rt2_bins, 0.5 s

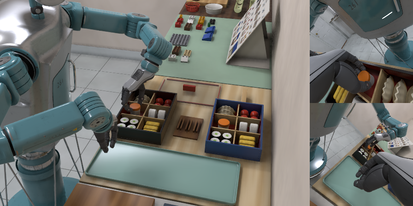R 358 -289 912, 0 0 -100, 17 98 0, 7, tips 15 36 124, 21 58 126, 4 58 125. L 401 2 859, -1 -1 -100, 72 69 -1, 31, tips 15 -24 124, 22 -68 126, 4 -71 125. Base. Camera 550 -1079 1590, -6 83 -55, 100 6 -1

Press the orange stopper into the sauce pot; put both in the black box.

0 128 128 128 128 128 128 236 128 128 128 128 128 128 128 128 128 129 128 120 128 128 128 169 127 135 129 129 122 129 128 124 129 128 128 128
